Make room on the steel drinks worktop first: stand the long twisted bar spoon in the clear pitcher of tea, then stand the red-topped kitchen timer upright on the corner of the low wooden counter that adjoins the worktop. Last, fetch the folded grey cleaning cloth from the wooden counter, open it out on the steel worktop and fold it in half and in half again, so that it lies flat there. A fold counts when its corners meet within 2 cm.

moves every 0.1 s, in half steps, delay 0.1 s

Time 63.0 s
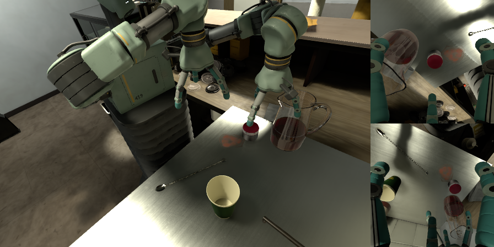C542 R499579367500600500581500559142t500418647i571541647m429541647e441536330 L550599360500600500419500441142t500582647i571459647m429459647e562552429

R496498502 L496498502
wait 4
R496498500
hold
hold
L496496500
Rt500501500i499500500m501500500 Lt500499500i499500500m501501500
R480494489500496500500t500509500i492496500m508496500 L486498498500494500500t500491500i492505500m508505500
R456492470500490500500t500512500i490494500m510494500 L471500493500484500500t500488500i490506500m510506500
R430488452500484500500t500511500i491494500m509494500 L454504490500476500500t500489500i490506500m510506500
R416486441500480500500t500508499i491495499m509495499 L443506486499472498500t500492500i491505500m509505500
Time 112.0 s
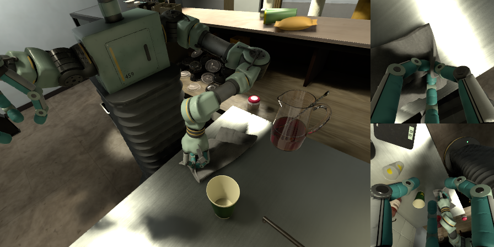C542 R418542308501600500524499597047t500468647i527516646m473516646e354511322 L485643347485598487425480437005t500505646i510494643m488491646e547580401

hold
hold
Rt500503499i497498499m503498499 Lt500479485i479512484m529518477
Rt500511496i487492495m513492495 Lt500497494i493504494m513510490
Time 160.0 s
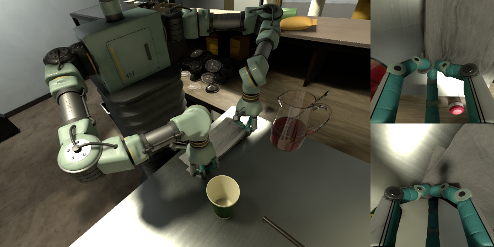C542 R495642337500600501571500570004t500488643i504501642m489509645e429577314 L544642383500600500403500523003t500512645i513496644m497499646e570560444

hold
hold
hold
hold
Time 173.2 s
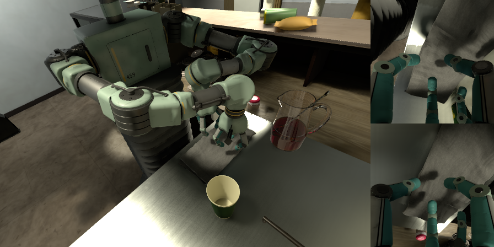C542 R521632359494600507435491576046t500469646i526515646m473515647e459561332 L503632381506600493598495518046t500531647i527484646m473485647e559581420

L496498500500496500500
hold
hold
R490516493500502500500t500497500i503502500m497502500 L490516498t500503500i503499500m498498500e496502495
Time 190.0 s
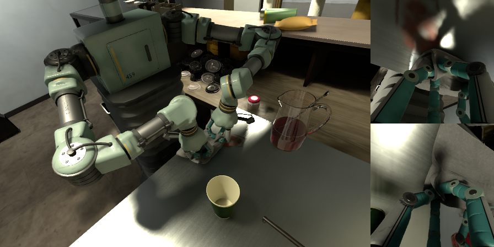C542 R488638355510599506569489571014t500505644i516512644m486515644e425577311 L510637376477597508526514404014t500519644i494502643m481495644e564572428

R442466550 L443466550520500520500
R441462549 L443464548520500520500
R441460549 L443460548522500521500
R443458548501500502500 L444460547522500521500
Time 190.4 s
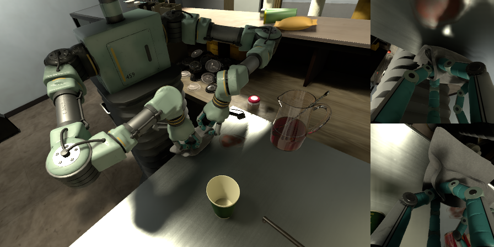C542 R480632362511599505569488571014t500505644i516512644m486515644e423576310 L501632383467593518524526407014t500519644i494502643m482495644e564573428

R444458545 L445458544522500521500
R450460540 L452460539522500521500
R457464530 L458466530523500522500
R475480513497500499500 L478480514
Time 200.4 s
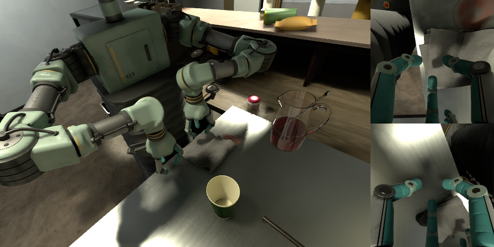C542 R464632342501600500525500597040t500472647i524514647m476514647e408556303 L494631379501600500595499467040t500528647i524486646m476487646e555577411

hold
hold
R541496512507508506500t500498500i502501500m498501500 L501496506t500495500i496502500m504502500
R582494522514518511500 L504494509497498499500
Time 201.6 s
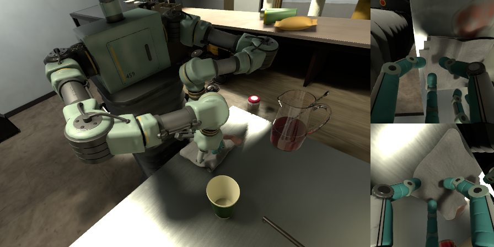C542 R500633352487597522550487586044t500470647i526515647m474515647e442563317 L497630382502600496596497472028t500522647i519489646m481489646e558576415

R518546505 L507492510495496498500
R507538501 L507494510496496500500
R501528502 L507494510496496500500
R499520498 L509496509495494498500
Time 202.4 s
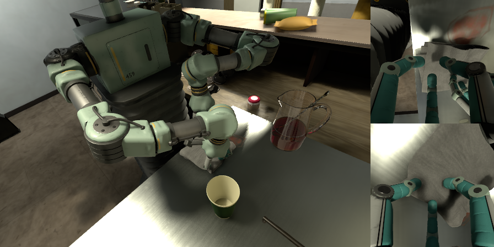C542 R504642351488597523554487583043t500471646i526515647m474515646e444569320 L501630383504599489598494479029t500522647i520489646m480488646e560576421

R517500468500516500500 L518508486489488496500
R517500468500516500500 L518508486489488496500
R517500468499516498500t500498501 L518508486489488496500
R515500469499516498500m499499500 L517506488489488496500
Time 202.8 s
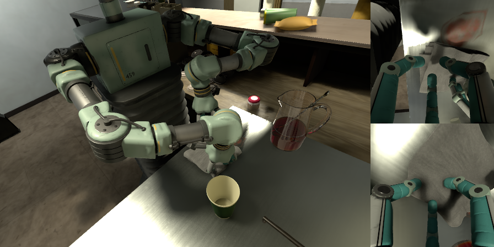C542 R507642346490597524561487578043t500471646i526515647m474516646e445569321 L504631381507599484599491486029t500522647i520489646m480488646e561577423

R510500478t500497501 L511504491
Ri499500500 L505502496495494498500
hold
hold
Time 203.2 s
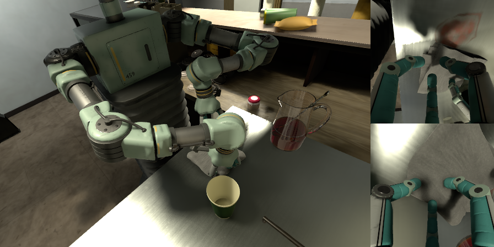C542 R509642343491597524565487575044t500470646i526515647m474515646e445569321 L506632379509598481599489490029t500522647i520489646m480488646e562578424

hold
hold
Rm499499501
hold
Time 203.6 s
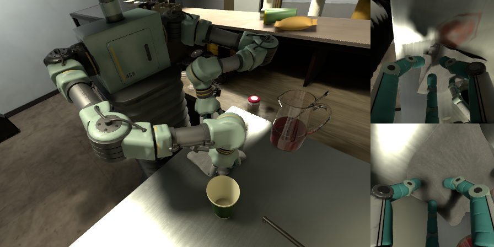C542 R509642343491597524565487575043t500470646i526515647m474515646e445569321 L506632379509598481599489490029t500522647i520489646m480488646e562578425

L497498499
hold
Rt500497501i500501500m498499500
hold
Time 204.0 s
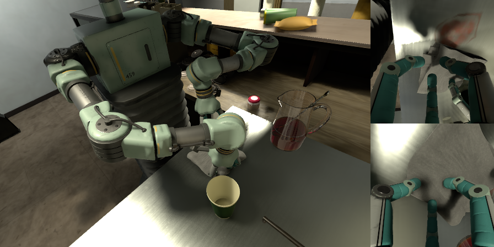C542 R509642343491597524565487575043t500470646i526515647m475515647e445569321 L506632379509598481599489490029t500522647i520489646m480488646e562578424

Rm498500500
hold
L496500500
L490516498495496498500
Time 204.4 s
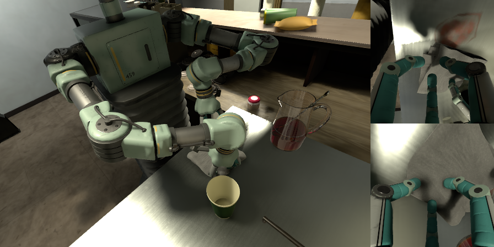C542 R509642343491597524565487575044t500470647i526515647m474515647e445569321 L506632379509598481599489490029t500522647i520489646m480488646e561578424

L484534494489492496500e491510484
L480548494486488493500e492486467
Rt500498501 L481550493488488492500e491450447
R497502499 L487542495491492495500e492446453
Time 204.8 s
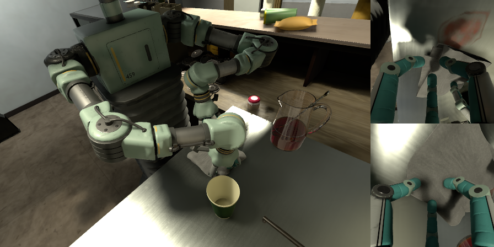C542 R509642343491597524565487575044t500470647i526515647m474515647e445569321 L504639378513596476599486496029t500522647i520489646m480488646e560577420

L494532496e495458469
L497524497e498480486
L499520498t500496500i497502500m503502500e499490492
R496502502m498500500 L499512498t500495500i496502500e500494496
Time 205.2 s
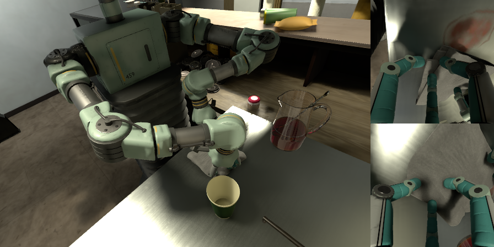C542 R509642343491597524565487575044t500470647i526515647m474515647e445569321 L504644377514596474599485498028t500522647i519489646m481489646e559572416

L499506498t500495500m503502500
L499502498t500495500i496502500m504502500
Lt500494500i496502500m504502500
L501500497i496503500m504502500
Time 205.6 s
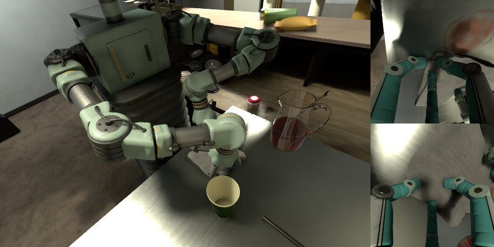C542 R509642343491597524565487575044t500470647i526515647m474515646e445570321 L504644377514595474599485498021t500518647i515491647m483490647e559571415

Rm499501500 Li495503500m504503500
Rt500497500i501501499 Lt500499499i495503500m505503500
L501502497i495503500
Li494503499m501501499
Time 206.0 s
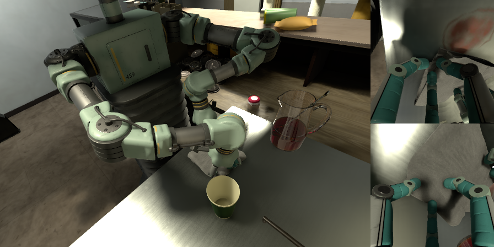C542 R509642343491597524565488575045t500470646i526515646m474515646e445570321 L504644376514595474599485498016t500517648i511493647m485491648e559571415

Rm499500501 L501502497i494504499
Rt500502499i497498499m504498499 Li495504499
Rt500508498i490494497m510494496 L501500497i495503499
Rt500513496i484490494m517490493 Li495503500
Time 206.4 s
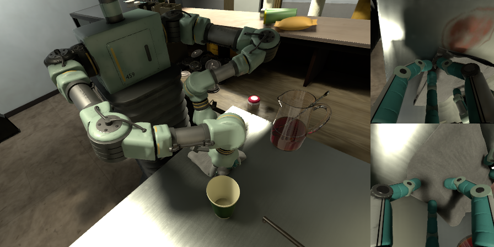C542 R509642343491597524565488575039t500472645i524514645m477514645e445570321 L504644376514595474599485498012t500517647i506496647m485491647e559571415

R496500502502500499500t500512496i485491494 L500500500i495503500
R496500502t500507498i492495498m507495498 Li495503499
Rt500502500i499500501m500500501 Lt500492497i492505494m508505496
Rt500499502i503502503m497502503 Lt500482491i480512483m521512488
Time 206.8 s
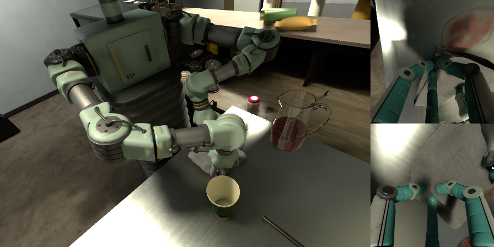C542 R509642343491597524565487575016t500482643i513507642m488507642e445570321 L504644376514596474599485498009t500516647i503498647m484492647e559571415

Rt500498502i504502503m496502503 Lt500474484i471517471m531517477
Ri504502503m496502503 Lt500476485i473516473m528515478
Rt500498502i504502502m496502502 Li474515474
Rt500498502
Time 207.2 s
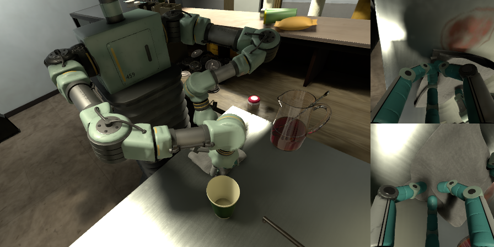C542 R509642343491597524565487575021t500481644i516509644m485509644e445570321 L505644376514596474599485498000t500510645i498501643m491495644e559571415

Rm497502502
Ri502501501
hold
Rm498501501 L498496501
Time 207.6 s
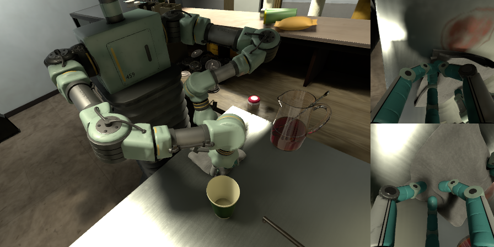C542 R509642343492597524565487575024t500481645i518510645m483510645e445570321 L505644376514596474599485498000t500510644i498501643m491495644e559571415

L498490501
L498484501
L499480503
Rt500497501 L499478503
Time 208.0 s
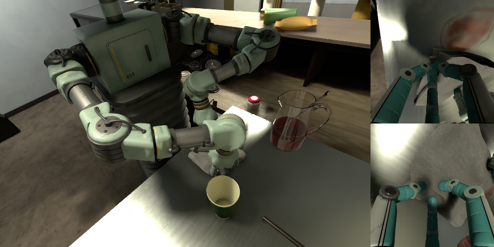C542 R509642343492597524565487575024t500481645i518510645m483510645e445570321 L505643376514596474599485498000t500510644i498501643m491495644e559570415

L499478503
Ri502501501 L498482501
Lm526515479
Lt500501502i503499504m498499503
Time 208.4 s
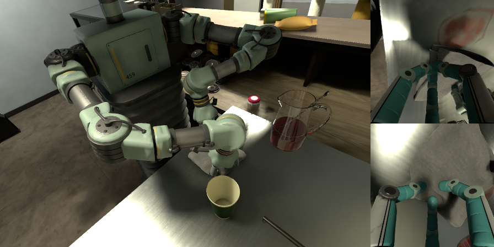C542 R509642343492597524565487575025t500480645i519511646m483510645e445570321 L505640376514596474599485498000t500510644i498501643m491495644e560568416

Lt500500502i502499504m500499503
Lt500498502
Lt500495500m504502500
Lt500493499m505504499
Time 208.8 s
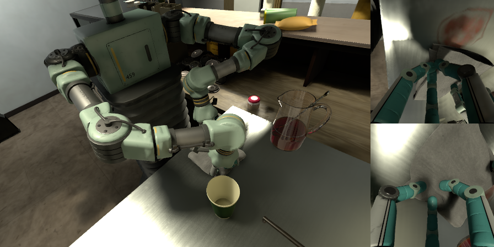C542 R509642343492597524565487575025t500480645i519511646m483510645e445570321 L505640376514596474599485498002t500512648i500499647m489493647e560568416

L496496502t500500498i509496499m501502499
L495494502504504500500t500509499i517491500m493497499
L493490503508510503500t500517499i521489499m486492499
L493490503511514504500t500517500i519489501
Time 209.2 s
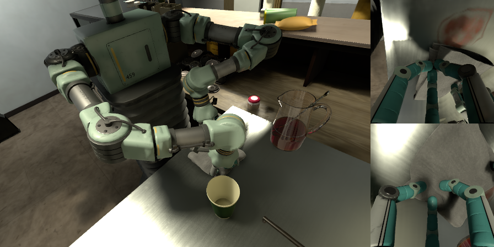C542 R509642343492597524565487575025t500480645i519511646m483510645e445570321 L505639376513596475599486496018t500518647i513492647m485491647e560567415

L491488504513516505500i512493500
L492488506513516505500
L491488504513516505500
L492488506513516505500
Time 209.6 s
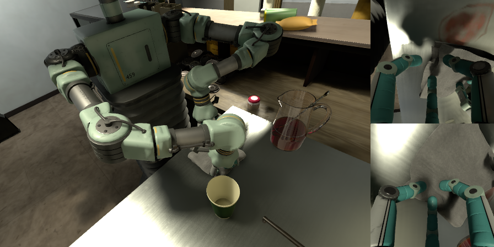C542 R509642343492597524565487575025t500480645i519511646m483510645e445570321 L504638377508598481599489487041t500529647i524486647m475486647e560565416

L491488504513514505500
L493490503511510504500
hold
hold
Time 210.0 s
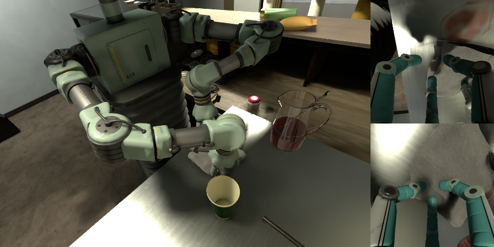C542 R509642343492597524565487575025t500480645i519511646m483510645e445570321 L503637378505599487598492480042t500529647i525485647m475485647e561564416

hold
hold
hold
hold
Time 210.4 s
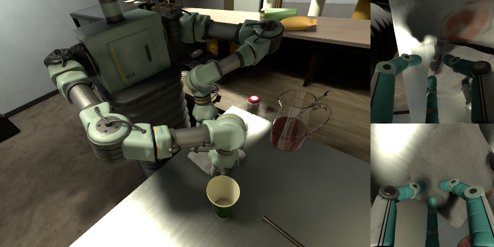C542 R509642343492597524565487575025t500480645i519511646m483510645e445570321 L503637378505599487598493480042t500529647i525485647m475485647e561564416

hold
hold
L499500503
hold
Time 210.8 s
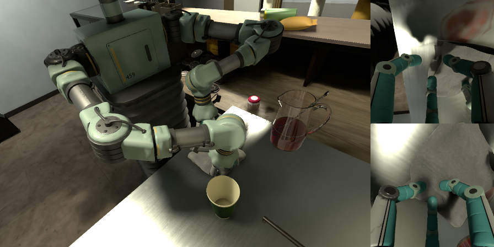C542 R509642343492597524565487575025t500480645i519511646m483510645e445570321 L503637378505599487598493480042t500529647i525485647m475485647e561564416

hold
hold
hold
L499500498497514499500t500498499i499501499m502501499
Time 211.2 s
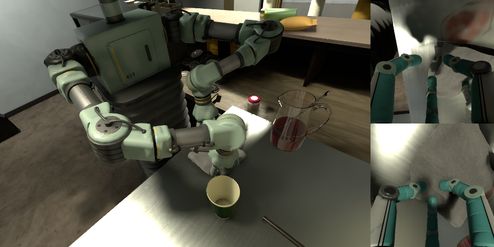C542 R509642343492597524565487575025t500480645i519511646m483510645e445570321 L503637378505599487598493480042t500529647i525485647m475485647e561564416

L501504497493526499500t500491497i490506496m511506496e508490512
L502506495490538498500t500496500i497502500m503502500
L502508495490540498500t500494498i493504497m508505497
L502510495491536500500t500486494i483510491m517510491
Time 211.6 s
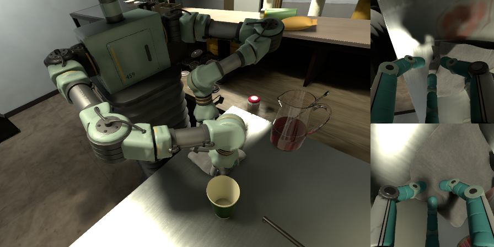C542 R509642343492597524565487575025t500480645i519511646m483510645e445570321 L503638377503598483593491464030t500524646i519489645m481489645e562562418

L502512495493530499500t500497499i497502499m504502499
L500514496496520500500t500493498i491505497m509505496
L500516496t500509504i511494506m488493506
L498516496i509495505
